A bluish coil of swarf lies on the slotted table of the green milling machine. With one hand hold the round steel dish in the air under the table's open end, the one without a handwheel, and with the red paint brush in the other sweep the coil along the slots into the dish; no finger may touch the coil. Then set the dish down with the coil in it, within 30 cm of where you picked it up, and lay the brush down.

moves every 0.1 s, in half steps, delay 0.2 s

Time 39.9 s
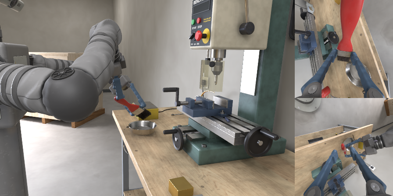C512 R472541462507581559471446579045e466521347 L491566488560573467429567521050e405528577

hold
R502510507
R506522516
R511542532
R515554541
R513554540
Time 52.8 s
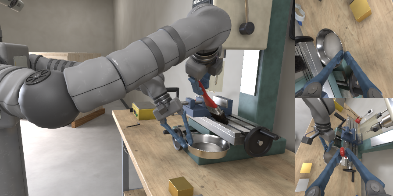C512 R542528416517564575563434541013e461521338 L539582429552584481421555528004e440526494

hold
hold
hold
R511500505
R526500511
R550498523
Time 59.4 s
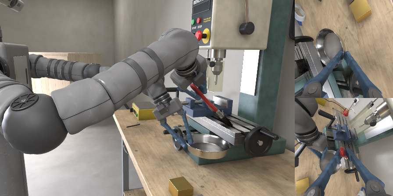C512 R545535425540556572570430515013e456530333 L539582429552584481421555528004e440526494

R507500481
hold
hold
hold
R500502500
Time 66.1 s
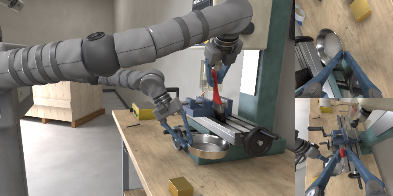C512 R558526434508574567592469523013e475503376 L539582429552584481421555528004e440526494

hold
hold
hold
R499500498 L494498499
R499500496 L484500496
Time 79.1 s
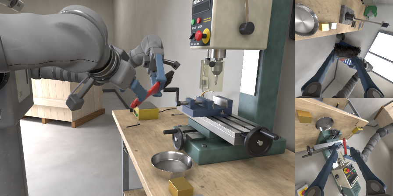C512 R492527388526548584414471543044e398505299 L510529422509553416513416448049e439530516

R519590532443464457500 L511504507535524441500
R521612547443464457496 L513504507535524441500
R525622558441464456500 L513504507533524440500
R524628562441464456494 L511504507533524440500
R525628564441466454500 L511502507533524440500e498488516
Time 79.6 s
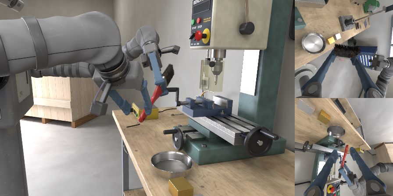C512 R495542392525570566404513523044e409509301 L513530424521567428471434431049e440522518

R528630563443466455497 L511502507535524441500
R528628563443466455500 L511502505535524441500
R528624561443466457500e591576558 L511500505533522442500
R526616560447468458500 L513500505532522446500
R524596551453472464495 L511500505526520453500
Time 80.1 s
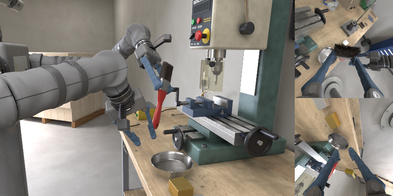C512 R500568405535583543411544488035e427522308 L515531425539570440439471426049e440519521

R517574539464478470500 L508500502521516464500
R513546524476486482500 L504500501512510476500
R505524512
L500500500
hold
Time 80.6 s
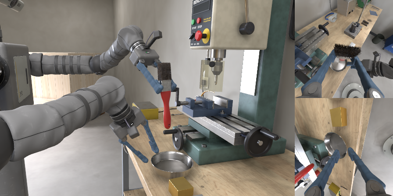C512 R504585413547584527426554461030e441534319 L517531425551567446427501432049e439517525

hold
R505518503
R512536509
R521560514
R527574517
R525570515
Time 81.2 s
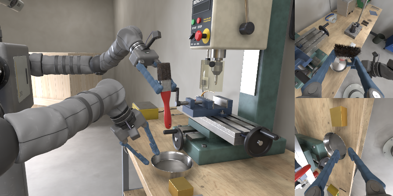C512 R505588414547584526426554460030e442536320 L517531425552566446427502432049e439518525

R520556511500500498500
R513534507
R505518503
hold
hold
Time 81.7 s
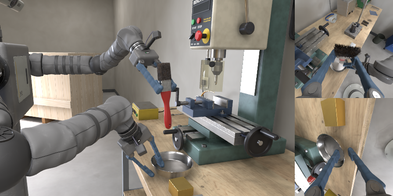C512 R509600417548584526426554460030e444542324 L517531425552566446427502432049e439518525

R500502500
R500500500500500500470
hold
R500500500
hold
hold
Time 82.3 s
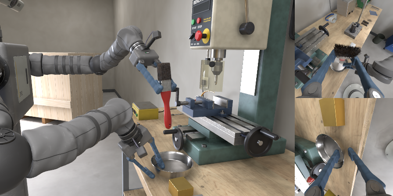C512 R510601417548584526426555460026e444543324 L517531425552566446427502432049e439518525

hold
hold
hold
R500492502
R502486500
R507472498500498500500 L502500500502500499500
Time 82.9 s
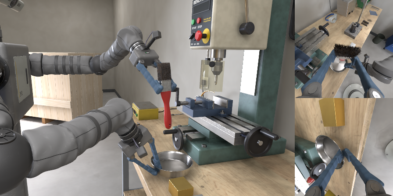C512 R510601417548584526426554460003e444543324 L517531425552566446427502432049e439518525

R518464494500496498500 L504500499503502497500
R537460484500492498500 L516502494507504487500
R557462477500486498500 L526504488512508478500
R578468468502482499500 L541506483518514467500
R594474462503478497500 L550508480524516461500
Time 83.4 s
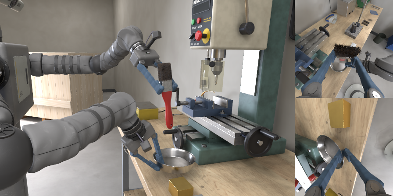C512 R513596416547584527427554458003e444541324 L518531425553566447426506433049e439517525

R601480459503476497500 L559508478528518455500
R605486460501476496500 L560510474529520451500
R604486464501478496500 L560508474527520449500
R603492468500478498500 L562510474527520449500
R599494475500478498500 L560508474527520449500
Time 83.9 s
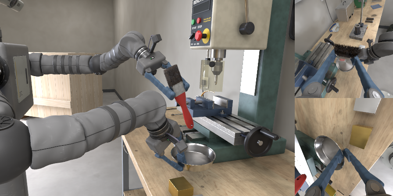C512 R531591408542584535435555447003e446538324 L529532420565558450425537446049e440517519

R596498477499478498500 L560508474529520451500
R593498476499480498500 L559508471529520451500
R587498474499480496500 L559510471526520453500
R578498476500482498500 L559514471523518458500
R569500480500484498500 L558518473519514466500
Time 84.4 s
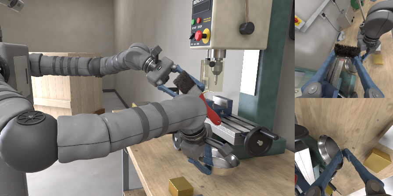C512 R550591403536584541444554437003e454538333 L541534415575544450437570466049e441520513

R558498483500486498500 L557522471512508476500
R549498485500488498500 L552528472507504487500
R545498486500490498500 L545528476
R540496489500492498500 L535522482
R531498491500494498500 L521512489
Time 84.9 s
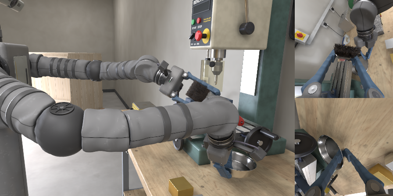C512 R563591399531584545451554431003e462537344 L552539409578534448450584479049e441523502

R520498495500496498500 L512506495
R511498497
hold
hold
hold
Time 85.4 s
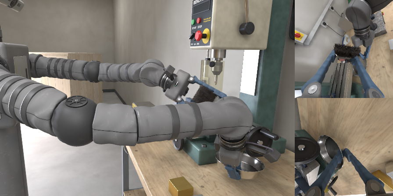C512 R568591397530584546454554430003e467535352 L556541407578534448450584479049e440523494

hold
R500492500 L500502500
R500486500 L500506502
R500480500 L500512502
R500480500 L500516502
R500484500 L500518502
L500516502
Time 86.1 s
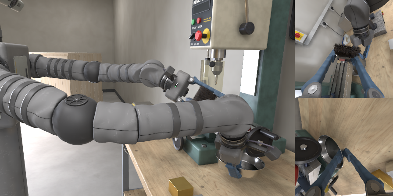C512 R569589397530584545454554430003e467534352 L556542408579534448450584479049e440524494

L500516502
L500514500
L500512500
L500512500
L500510500
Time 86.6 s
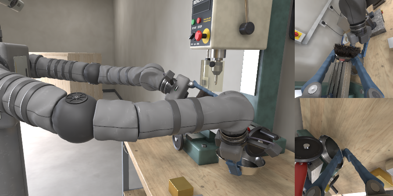C512 R568588397530584545454554430003e467533352 L556545408578534448450584479049e440526494

L500508500
hold
L500502500500500500500
hold
hold
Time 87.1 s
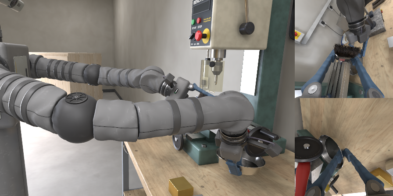C512 R569588397530584545454554430003e467533352 L556547408578534448450584479049e440527494

hold
hold
L498498500
L498494500
L496488499
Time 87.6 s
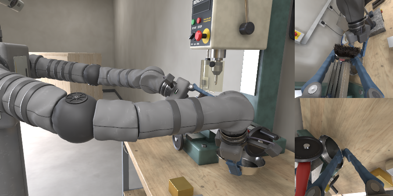C512 R569588397530584545454554430003e467533352 L556547408578534448450584479049e440527494

L494480499
L492472498
L492466498
L492468498
L492472498
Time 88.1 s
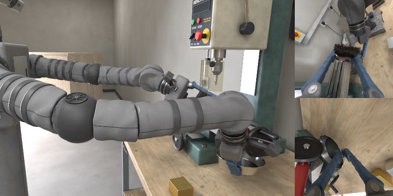C512 R569588397530584546454554430003e467533352 L555545407578534448450584479049e440526495

L494482499
hold
hold
hold
L504508501
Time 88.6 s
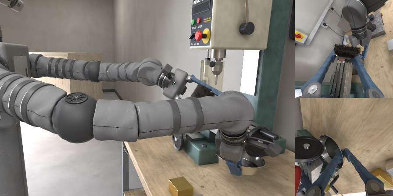C512 R569588397530584545454554430003e467533352 L554540407578534448450584479049e440523496

L506516501
L510526502
L510530500
L510528500
L506526500
L504520501
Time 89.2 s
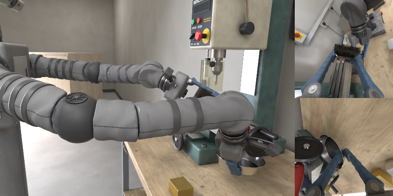C512 R569588397530584545454554430003e467533352 L555543407578534448450584479049e440525495

L500514500
L500508500
hold
hold
hold
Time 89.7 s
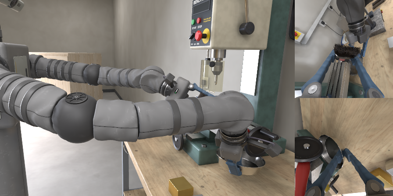C512 R569588397530584545454554430003e467533352 L556547407578534448450584479049e440527494

hold
hold
hold
hold
L498502500
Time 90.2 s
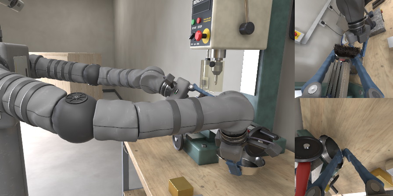C512 R569588397530584545454554430003e467533352 L556547407578534448450584479049e440527493

hold
L500504500
hold
hold
hold
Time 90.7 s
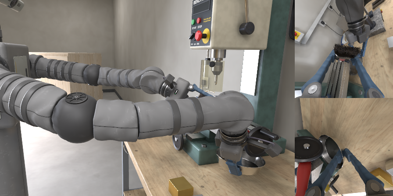C512 R569588397530584545454554430003e467533352 L556548407578534448450584479049e440527494

hold
R492502498 L498494501
R485506494 L496486501
R467510492 L494472500
R448510487 L492458500
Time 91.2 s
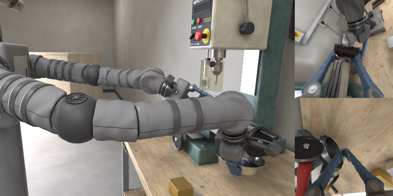C512 R568588397530584545454554430003e467534352 L556548407578534448450584479049e440527493

R422506489502502500500 L483446502497498505500
R404500488502504500500 L470440505495496513500
R389492497502506500500 L451440508490492524500
R383486506502506500500 L433440514485488533500
R382480520504506501500 L420448525482486541500
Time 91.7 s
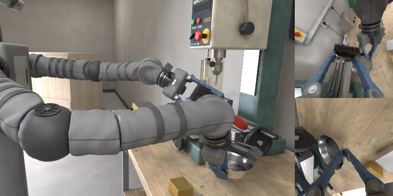C512 R556590395531584545453554430003e459536338 L553539408578536449447582477049e440523497

R383478533504506501500 L411458536478484546500e499464570
R390482543502506500500 L407474551477484550500
R396488553502508500500 L408488564477482552500
R408498562502508500500 L409500576476482554500
R417512568502508500500 L409508585476482554500
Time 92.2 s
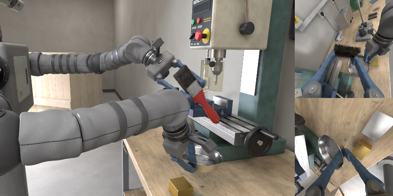C512 R533586400534584543450555433003e445534322 L537530414571551450430560461049e441515509

R432524566502506500500 L410512587476482554500
R444536558502506500500 L410512589476482554500
R460548544 L410514589476484554500
R474554529502502500500 L410512587476484554500
R487554517 L413512584477484552500
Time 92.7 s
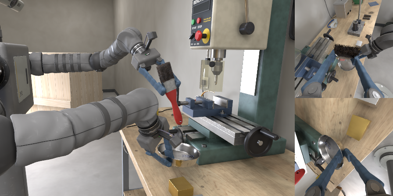C512 R518590412536584541446555436003e442535320 L519531431556565449421525444049e438514528

R496546509 L422510575480484549500
R497534503 L436508560484488539500
R500520500 L454508544489492528500
L473504524494496517500
hold
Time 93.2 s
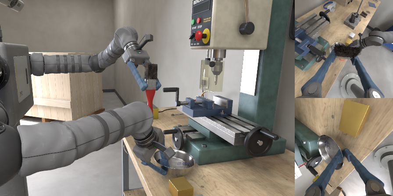C512 R516600415536584542445555437003e443539322 L503533446540573444425491435049e432517544

R500502500
hold
hold
R500502500500500502514 L500500500
hold
hold
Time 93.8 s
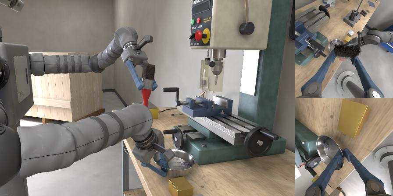C512 R516601415536584542445555437003e442539322 L501533448537574443426486434049e431517547

hold
hold
hold
R499494498 L500500502497498503500
R495480495 L499500504496496509500
R489456487500500498500 L498498510491490520500
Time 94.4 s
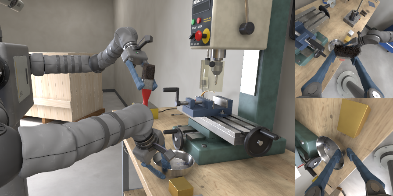C512 R516601415535584541445554437020e443539322 L501533448537574443426486434049e431517547

R480426481500498498500 L496496516485486533500
R470398480502492492500 L495496519481480545500e504510493
R462378486504482484500 L496494524476476554500e504512491
R455368499504470474500 L494494525475474560500
R449362514507458465500 L496492526474472562500
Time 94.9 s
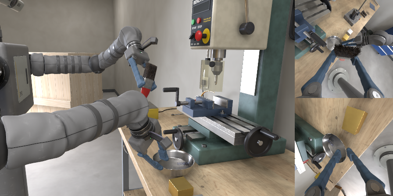C512 R513589412537583543448556436020e440535318 L501533450528575439436467430049e431518547

R444362525509450457500 L495492528474472562500
R443362531512444453500 L496492526474472562500
R442360533512442451500 L496492526474472562500
R442360535512442451500 L496492526474472564500
R440364541512442451500 L496492526474472564500
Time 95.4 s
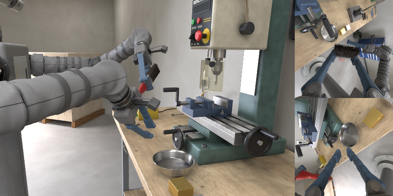C512 R502561416541570558485568429020e429523309 L500532456509571430472434430049e432520545

R437372548513442450500 L496492526474472564500
R432382559513442450508 L498492526474472562500
R425394568512444451500 L498492526475472560500
R429410569511448457524 L498492524476474554500
R440428559509456465500 L497492520481480545500
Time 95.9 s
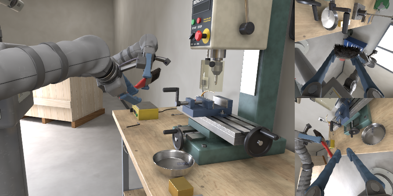C512 R490536425535551578536570438020e421516305 L499530461496557418517420443049e431524545

R456450543508468475500 L499494514486486532500
R475472525506482485500
hold
hold
hold
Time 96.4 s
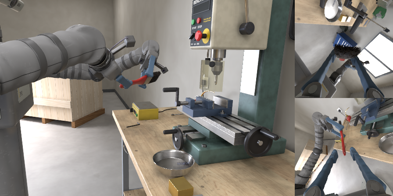C512 R480524434524541588563562453044e424517306 L499529464492546412543422455049e430529547

hold
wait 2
R503506511
R508514527
R513526548
R517532564
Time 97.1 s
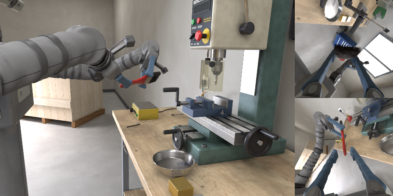C512 R480524435524541588564562454044e424517306 L499529464492546412543422455049e430529547

R517532564
R516526553
R510518535
R505510520500500500460
R502504509500500500460
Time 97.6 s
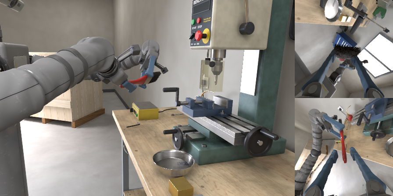C512 R483530446524541588564562454044e436525314 L499529464492546412543422455049e430529547

R501500502500500500460
R500500500500500500460
hold
hold
L500500500500500500524
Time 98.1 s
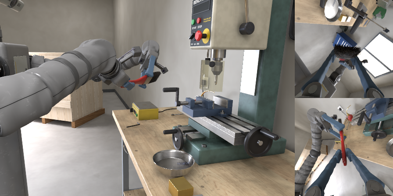C512 R483530448524541588563562454013e438526315 L499529464492546412543422455049e430529547

hold
hold
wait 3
L500500502
L501494511
L502488523
